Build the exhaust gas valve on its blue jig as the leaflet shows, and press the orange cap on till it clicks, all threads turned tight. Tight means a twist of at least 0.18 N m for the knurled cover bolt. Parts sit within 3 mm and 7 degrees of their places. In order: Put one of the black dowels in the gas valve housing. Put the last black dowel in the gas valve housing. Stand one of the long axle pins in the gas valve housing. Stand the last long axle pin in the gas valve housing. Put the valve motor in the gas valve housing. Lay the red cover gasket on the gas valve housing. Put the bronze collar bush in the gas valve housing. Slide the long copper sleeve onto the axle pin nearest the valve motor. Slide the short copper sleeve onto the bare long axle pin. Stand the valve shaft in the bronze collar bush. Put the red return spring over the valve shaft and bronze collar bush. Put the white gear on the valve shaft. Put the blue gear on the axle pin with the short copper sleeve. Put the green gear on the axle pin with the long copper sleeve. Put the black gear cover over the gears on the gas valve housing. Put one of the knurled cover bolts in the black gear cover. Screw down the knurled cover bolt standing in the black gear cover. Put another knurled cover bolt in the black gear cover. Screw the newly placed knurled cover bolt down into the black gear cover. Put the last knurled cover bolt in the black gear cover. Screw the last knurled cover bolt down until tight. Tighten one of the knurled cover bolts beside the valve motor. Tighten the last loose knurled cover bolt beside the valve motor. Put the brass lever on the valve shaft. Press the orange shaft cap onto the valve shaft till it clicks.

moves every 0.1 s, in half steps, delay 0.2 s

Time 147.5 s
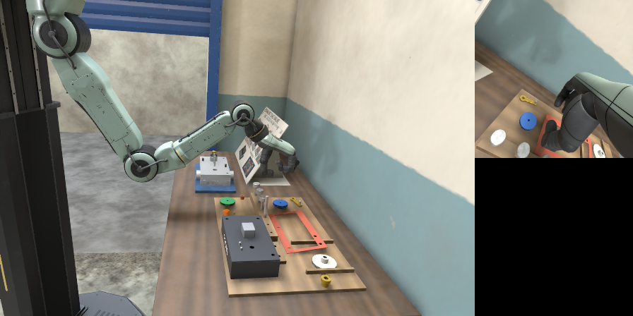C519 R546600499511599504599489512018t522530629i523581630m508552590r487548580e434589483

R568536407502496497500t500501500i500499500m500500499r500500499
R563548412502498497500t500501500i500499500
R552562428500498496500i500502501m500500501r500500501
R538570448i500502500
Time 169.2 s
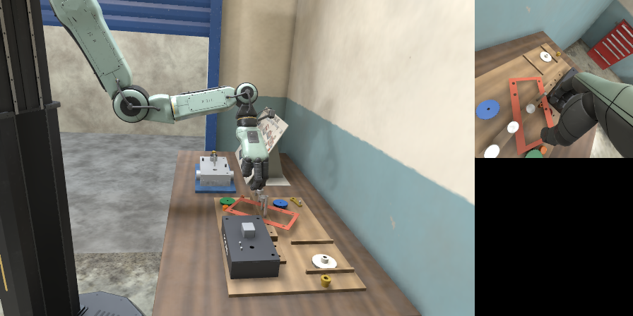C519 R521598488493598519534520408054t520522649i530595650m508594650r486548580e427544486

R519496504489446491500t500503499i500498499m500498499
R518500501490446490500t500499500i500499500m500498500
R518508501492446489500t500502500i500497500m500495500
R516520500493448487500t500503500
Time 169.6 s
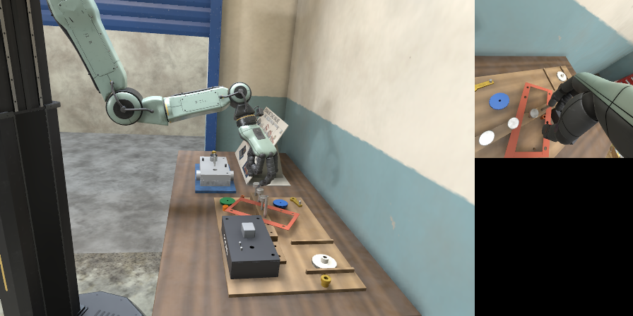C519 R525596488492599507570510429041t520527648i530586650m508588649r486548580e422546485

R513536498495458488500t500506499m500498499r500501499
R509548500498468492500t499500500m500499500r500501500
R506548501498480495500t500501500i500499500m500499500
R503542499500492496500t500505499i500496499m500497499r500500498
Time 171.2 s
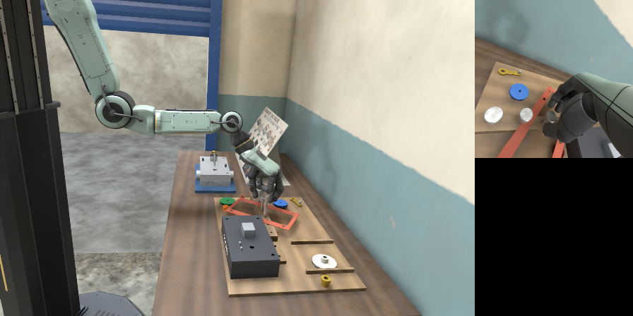C519 R530614490501600500593499464034t519529649i530583650m508583650r486548579e416548483

R501500498500500500500
hold
Rt500503500i500497500m500498500
Rt500507500i500494500m500495500
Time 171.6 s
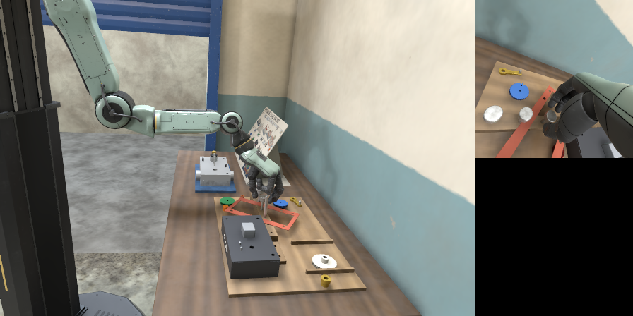C519 R530614490500600500593500464034t519529649i530583650m508583650r486548579e416548483

Ri500494500m500494500
Rt500506500i500494500m500494500
Rt500505500i500494500m500494500
Rt500502500i500494500m500494500
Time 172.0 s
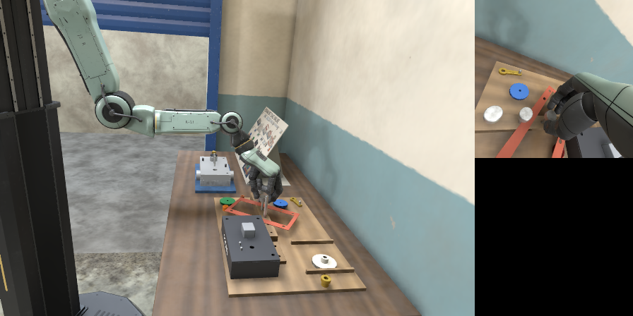C519 R530614490500600500593500464023t520535649i530577650m508577650r486548579e416548483

Rt500500499i500499499m500494499
Rt500506498i500496499m500498499
Rt501515496i499495498m500498498r500501498
Rt501516496i499493498m500497498r500500496
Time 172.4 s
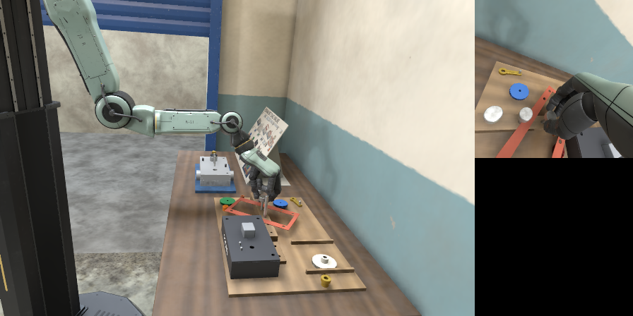C519 R530614490500600500593500464018t519535649i531573650m508572650r486548579e416548483

R499498502m500495498
R499484502r500500497
R500466500r500500497
R500456500t502514496m499494497r500501497
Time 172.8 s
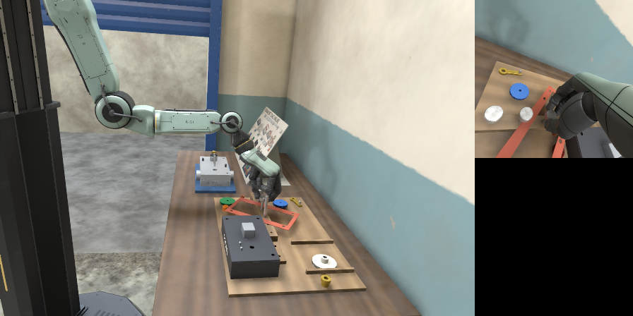C519 R530613490500600500593500464016t519538649i531573650m508573650r486548576e416548483

R501450498t502515496i499492497m499493497r500501497
R501432494t502516495i499491497r500501497
R502412488t503518495i498490497m500492497r500501497
R504404468500502500500i498491497r500501497
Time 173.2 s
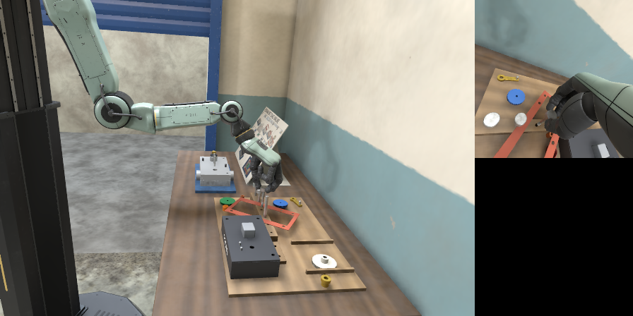C519 R530603489501600500593500464016t519538649i531573650m508573650r486549572e415549483

R508408445499506502500r500501498
R512430417499506502500
R515456399500508500500t502517495r500501499
R517482388500508500500
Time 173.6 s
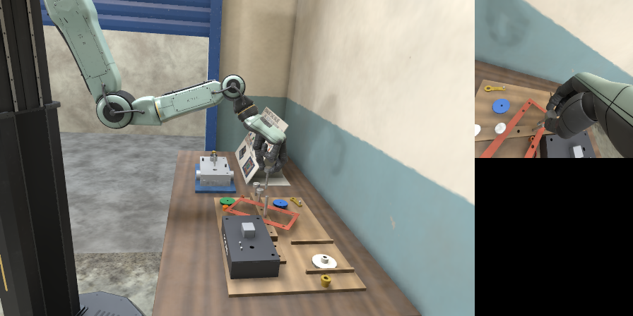C519 R531583481501600500592499462015t520539649i531573650m508573650r486550568e417548481

R515506387499508502500
R515534396499508502500
R511560410500508500500
R508582436498506499500
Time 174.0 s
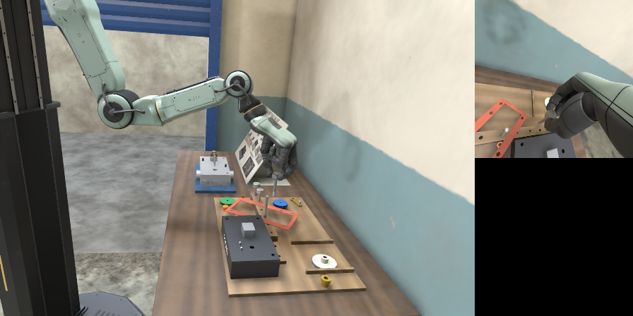C519 R535582456500600500590500457015t520539649i531573650m508573650r486551568e422546475

R505592462
R501580482
R499564493499502497500
R500550500
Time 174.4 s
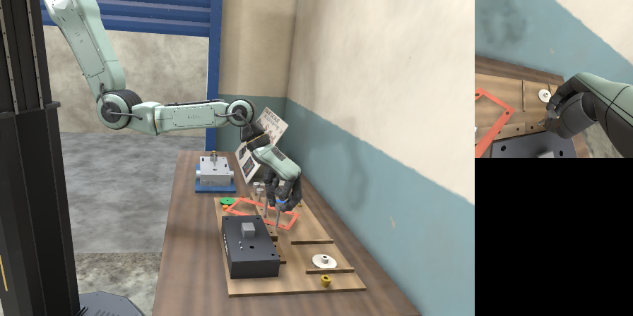C519 R536599444499600501589501454015t520539649i531573650m508573650r486551568e423545470

R501538503
R501520503
hold
hold
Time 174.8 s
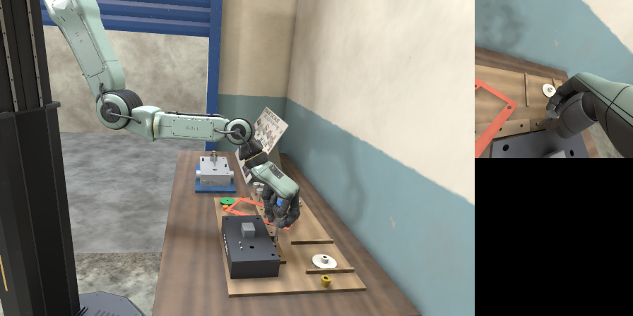C519 R536609443500600501588500453015t520539649i531573650m508573650r486551568e423545470

hold
R498504499
R498512499
R500514500
R500508500
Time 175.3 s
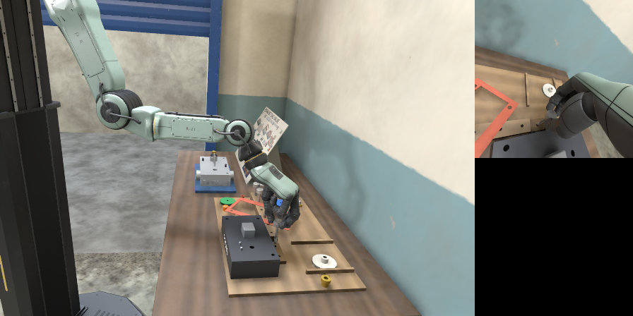C519 R536610444501600500588500453015t520539649i531573650m508573650r486551568e423545470

R500504500
hold
hold
hold
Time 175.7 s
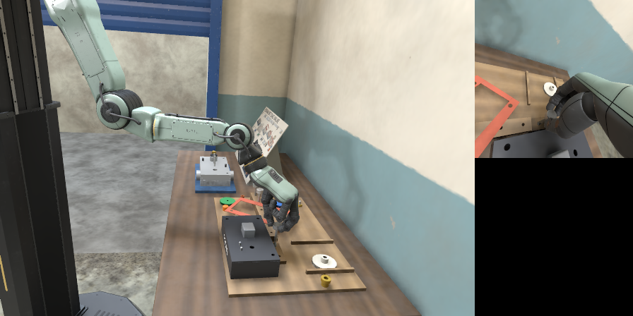C519 R536612443500600500588500453015t520539649i531573650m508573650r486551568e423545470

R500504500
R502510501
hold
hold
hold
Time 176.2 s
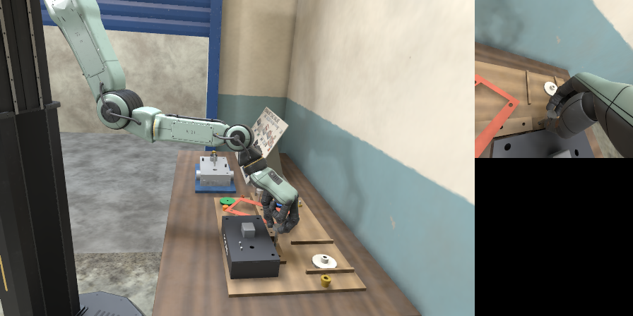C519 R536613443500600500588500453015t520539649i531573650m508573650r486551568e424545470

Rt502513497i499493498m500494498
Rt501504499i499497499m500498499
Rt500499500i500501500m500501500
hold
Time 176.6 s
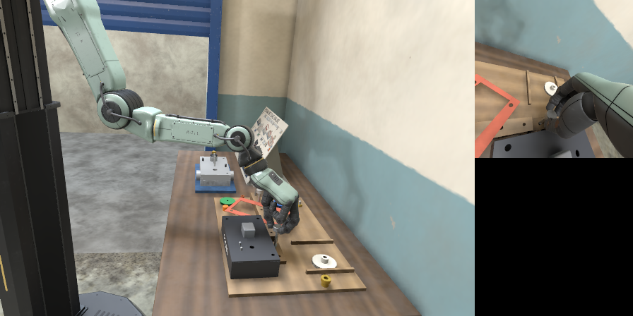C519 R537614444500600500588500453016t520538649i531573650m508573650r486551568e424545470

Ri500501500m500501500
Rt500500499i500501500m500501500
Rt500497500i500503500m500503500
R500498500t500493500i500507500m500507500r500499503
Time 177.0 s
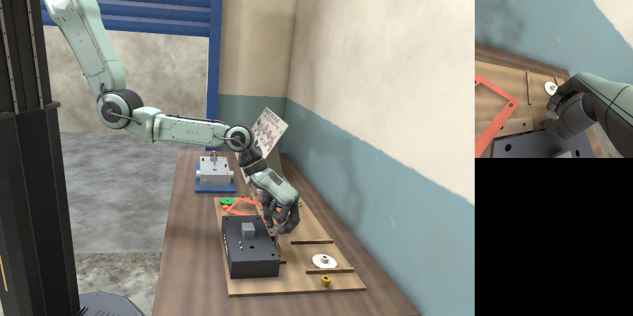C519 R537614444500600500588500453019t520537649i531575650m508575650r486551568e424545470

R500484500t500493500i499507500m500508500r500498507
R500470500t500496500m500505500r501497508
R500476500r500499507
Rr500500505
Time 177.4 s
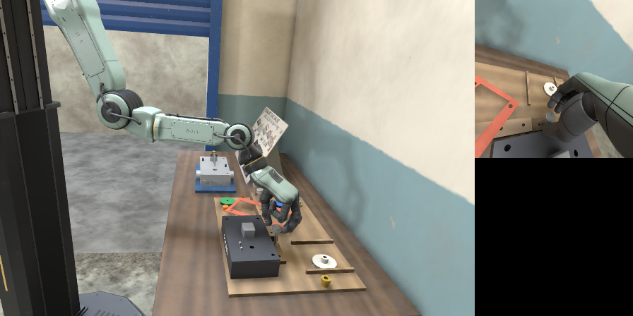C519 R537611444501600500588500453033t519530649i531582650m508582650r486549573e423545470

Rr500500503
R500500500r500500502
hold
hold
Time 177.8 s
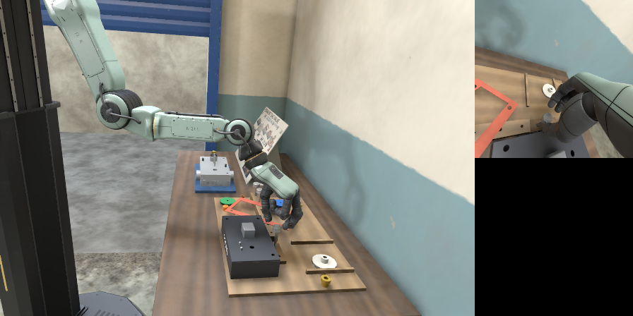C519 R536609444501600500588500453034t519529649i530583650m508583650r487549579e423545470

Rt500496501i500506501m499495497
Rt500483502i497520502m498480483
Rt500471501i495533500m499472463
Rt500468498i493532497m500479452
Rt500476497i493521496m501491462
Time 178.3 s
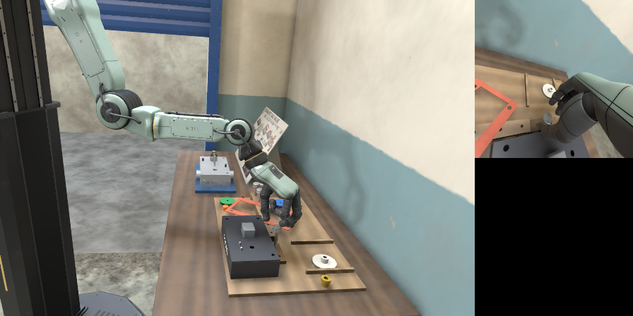C519 R536609444501600500588500453045t519518651i529597652m507567638r486549580e423545470

Rt500485497i494509497m501497483
Ri497503499m501499493
Rm500500496
Rm500501497
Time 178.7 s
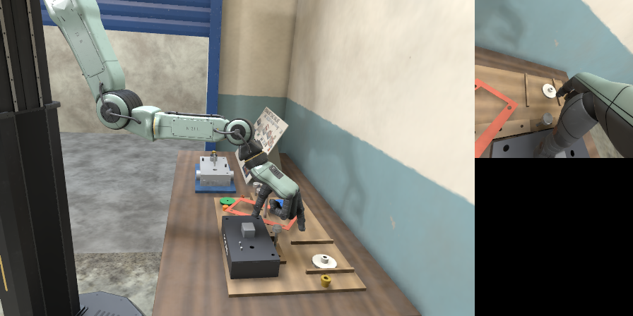C519 R536609444501600500588500453081t519488648i520625648m508552593r486549580e423545470

R500500500500498500500t500506501i500498500
R499496513500488500500t500510501i499495501
R500492530500474500500t500512501i499493501
R501488547501460498500t500511500i500491501
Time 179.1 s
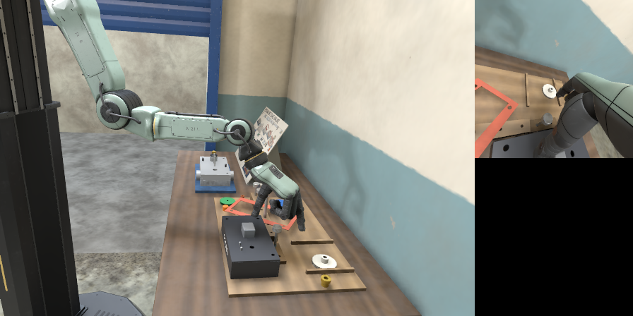C519 R536609444500600500589500455078t519491648i520623649m508552590r486549580e423545470

R500486557501448498500t500510500i500490501
R498484565503442499500t500510500i500490500
R500484566503440499500t500509497i500490500
R501484567503440499500t500510490i500490497
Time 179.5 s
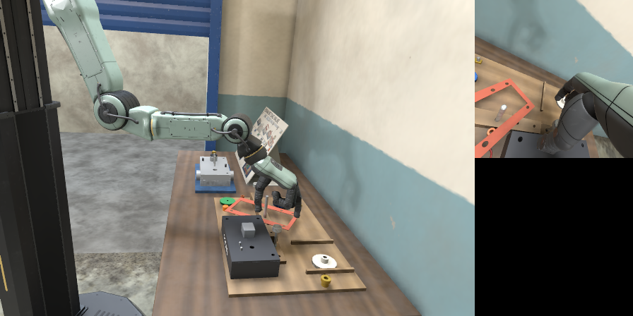C519 R537606455501600500599499486058t519505649i519612650m508552590r486549580e421546471

R501484567504440500500t502511483i500490491
R501484567504438500500i502490486
R501484567504438500500t502506490i503491484
R501486567503440502500t501507496i502491490
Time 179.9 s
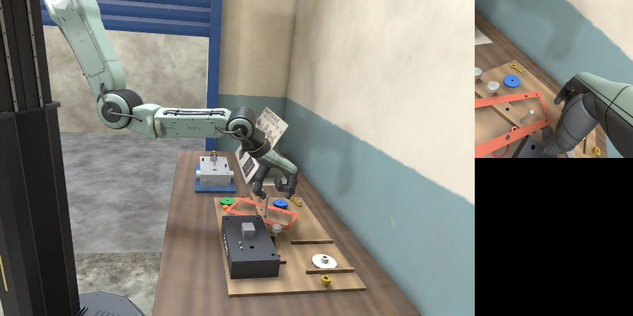C519 R537603470501600502595499531035t521520635i520596643m508552590r486549580e424545470

R501490567503440502500t500507498i501491496
R501498567503442502500t500507499i501491499
R500508562503444502500t500506500i501495500
R500522553502454501500t500496500i500499499
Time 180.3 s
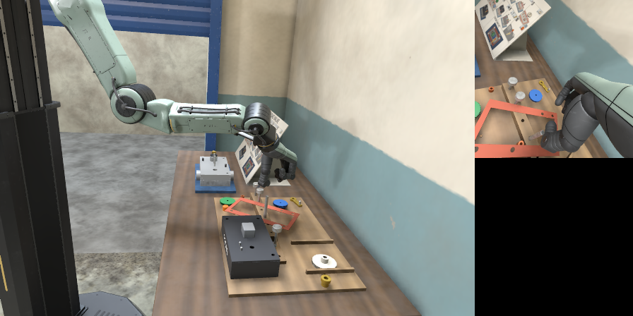C519 R537601484499600503571498570022t522528629i522584631m508552590r486549580e433541470

R501536539502466501500t500496500i500499500
R499544522502480501500t501500500
R499544506t500504500
R498544499t500505500
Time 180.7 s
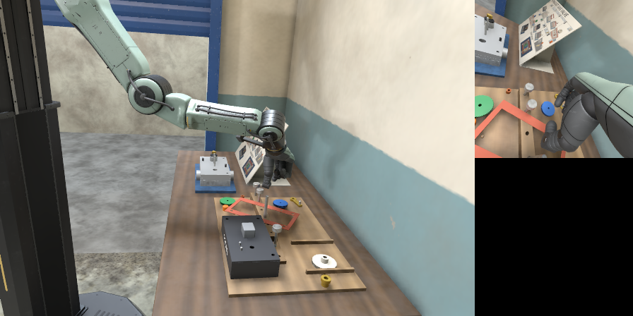C519 R537607495498600503546498589020t522527629i523581630m508552590r486549580e444534472

R500542500t500502499i500497499m500500499r500500499
R500542500t500500499i500499500m500501500r500499500
R500536500m500501500
R500522500t500501500i500501500m500500501r500500501
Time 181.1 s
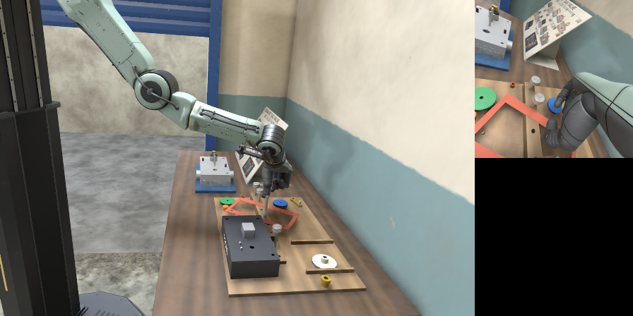C519 R537617495497600504545498589015t522532628i523579630m508552589r486549579e449531471

Rt500501501i500501500
hold
R498500499
hold
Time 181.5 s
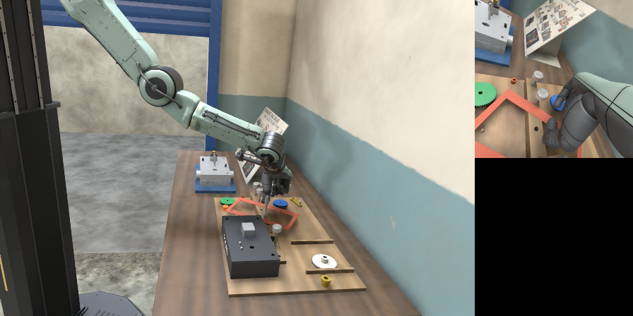C519 R537620495498600504545498589015t522532629i523580630m508553590r486548580e452528471

R500508500e500508500
R500520500e500522500
R500528500e500530500
R500524500e500526500
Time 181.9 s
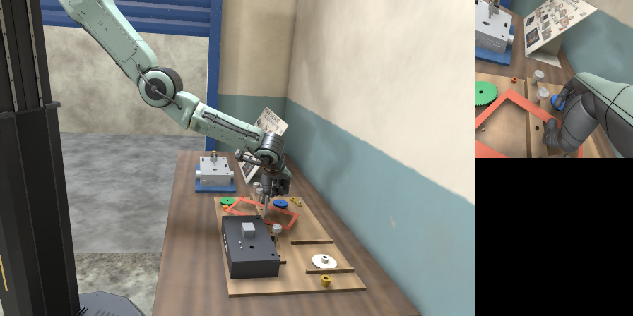C519 R537622495498600504545498589015t522532629i523580630m508553590r486548580e452529471

Re500512500
hold
hold
hold
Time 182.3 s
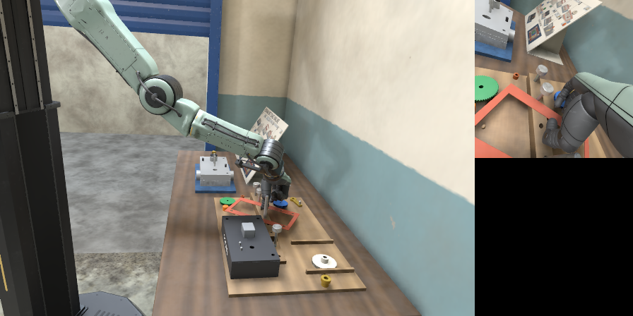C519 R537626495498600504545498589015t522532629i523580630m508553590r486548580e451534471

hold
R502506501
R502512501501500498500
R499514502
R500512500
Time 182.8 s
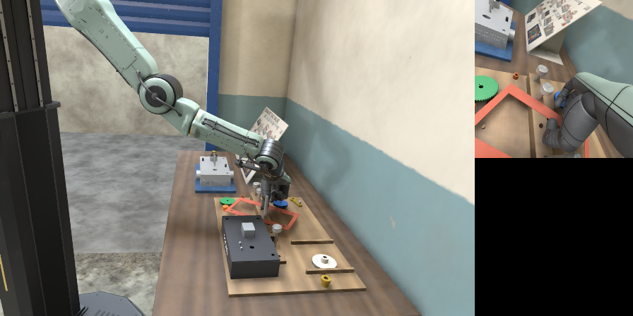C519 R537626495498600504545498589015t522532629i523580630m508553590r486548580e452533471

R500506500
hold
hold
Rt500501500i500499500
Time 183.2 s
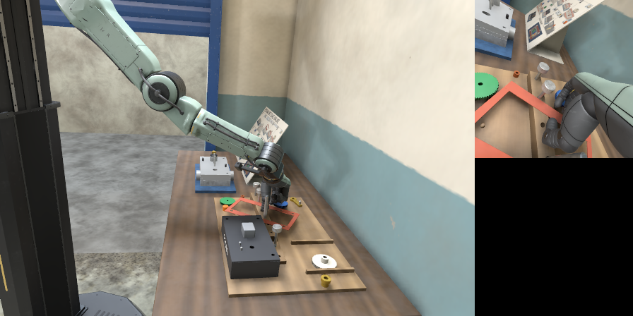C519 R537628495499600504545497589015t523533628i523580630m508553590r486548580e454531471

Rt500505500i501495500
hold
Ri501495500
Ri500495500
Rt500501501i500495500
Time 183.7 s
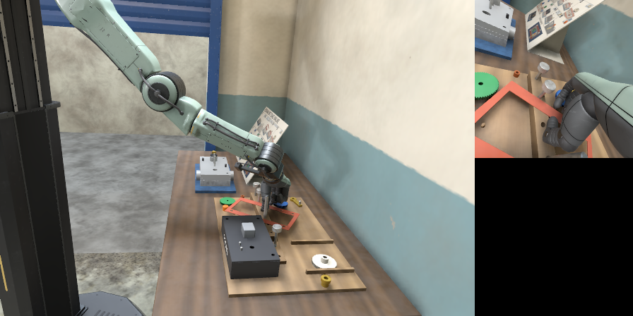C519 R537628495498600504545497589009t522536628i524576630m508553590r486548580e454531471

Rt500498500i500499499
Rt501501499i501496497m500500497r500500498
Rt501505498i501494496m500499496r500500496
Rt501507498i501493497
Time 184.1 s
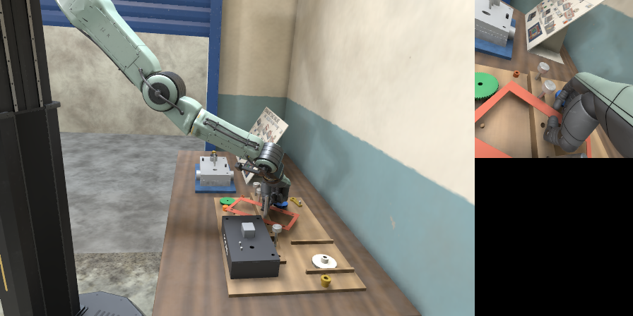C519 R537628495499600504545497589007t522537628i524573631m508553590r486548580e454531471

Rt500508498i501491497m500500496r500500496
R500494500m500500496r500500497
R500486500499500502500i502490496m500500496r500500497
R500480500496500503500t501507497i501492496m500500496r500501497
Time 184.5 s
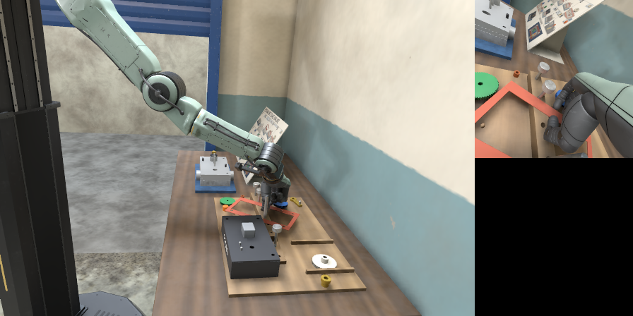C519 R537628495498600504545497589006t522537628i524573631m508552585r486548576e454531471

R500480500t501505498i501496498m500500496r500501497
R499488502t501504498i501497498m500500496r500501497
Rm500501497r500501497
hold
